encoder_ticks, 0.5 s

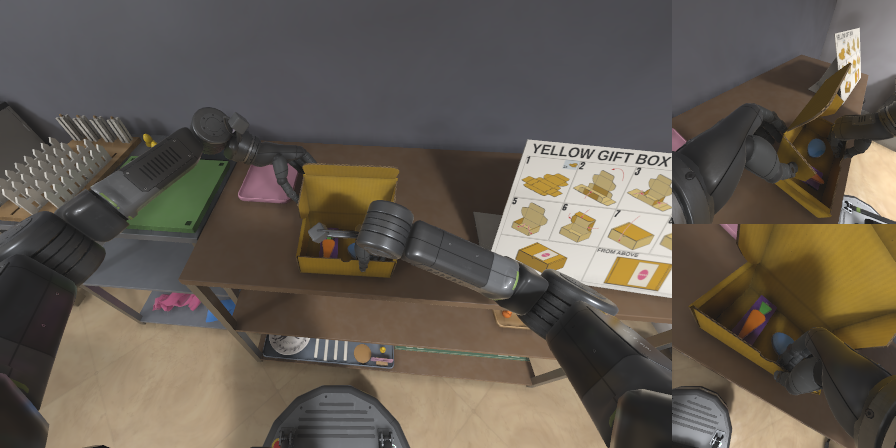R joints 49 25 -64 117 30 -103 71, 399 -57 873, -17 0 -99, 98 -3 -17, 0, tips 16 38 124, 22 51 125, 4 51 125, -12 49 121, -27 49 110. L joints 68 35 -63 75 113 -63 -4, 518 62 983, -44 -50 -74, -72 69 -3, 41, tips 12 -14 124, 21 -73 126, 4 -68 125, -12 -71 122, -27 -90 109. Torso joints 310. Base. Head 0 49. Camera 83 1 1396, 63 0 -77, 1 -100 0
2608,2337,1322,3384,2386,878,2853,0,16,38,124,22,51,125,4,51,125,-12,49,121,-27,49,110,2822,2443,1329,2905,3330,1335,2006,41,12,-14,124,21,-73,126,4,-68,125,-12,-71,122,-27,-90,109,310,0,0,2048,2052,2604

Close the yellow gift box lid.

2602,2337,1317,3379,2381,886,2855,0,20,63,113,21,43,122,4,48,124,-12,45,119,-27,49,110,2763,2458,1364,2920,3377,1417,2102,37,15,-14,124,21,-73,125,4,-58,125,-12,-60,122,-27,-90,109,310,0,0,2048,2051,2603
